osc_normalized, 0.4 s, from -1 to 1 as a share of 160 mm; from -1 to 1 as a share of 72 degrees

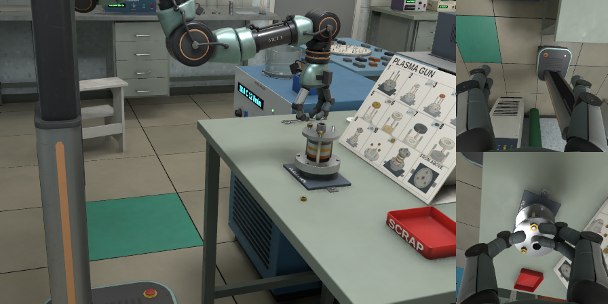R 491 -268 145, -1 0 -100, 92 40 0, 18, tips 0 -18 130, 12 17 131, -12 17 131. L 276 292 224, 0 0 -100, 0 -100 0, 126, tips 0 75 145, 12 -74 147, -12 -74 147. Base. Camera -104 -1403 554, 30 88 -37, 95 -30 4

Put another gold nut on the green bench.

[0.005, 0.012, -0.130, -0.001, -0.003, -0.016, 0.72, 0.000, 0.000, 0.000, 0.000, 0.000, 0.000, 0.000, 0.000, 0.000, 0.000, 0.000, 0.000, 0.000, 0.000, 0.000, -1.00, 0.000, 0.000, 0.000, 0.000, 0.000, 0.000, 0.000, 0.000, 0.000, 0.000, 0.000, 0.000]
